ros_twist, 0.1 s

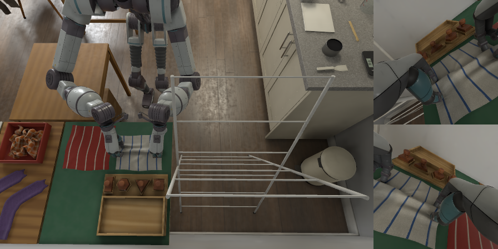R 759 5 23, 1 11 -99, 100 3 1, 8, tips 22 38 153, 23 78 155, 9 55 93. L 745 201 23, 2 0 -100, -100 -3 -2, 24, tips 21 -24 153, 23 -84 155, 9 -54 93. Base. Camera 1060 394 1210, -37 -4 -93, -9 100 -1

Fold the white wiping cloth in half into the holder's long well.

right_twist: {linear: {x: 0.000, y: 0.000, z: 0.000}, angular: {x: 0.00, y: 0.00, z: 0.00}}
right_gripper: {position: 0.002}
right_thumb: {thumb_x: 0.000, thumb_y: 0.000, thumb_z: 0.000}
right_index: {index_x: 0.005, index_y: -0.014, index_z: 0.000}
right_middle: {middle_x: 0.000, middle_y: 0.000, middle_z: 0.000}
left_twist: {linear: {x: 0.000, y: 0.000, z: 0.000}, angular: {x: 0.00, y: 0.00, z: 0.00}}
left_gripper: {position: 0.018}
left_thumb: {thumb_x: 0.001, thumb_y: -0.012, thumb_z: 0.000}
left_index: {index_x: 0.002, index_y: 0.016, index_z: 0.000}
left_middle: {middle_x: 0.000, middle_y: 0.000, middle_z: 0.000}
cmd_vel: {linear: {x: 0.000, y: 0.000}, angular: {z: 0.00}}
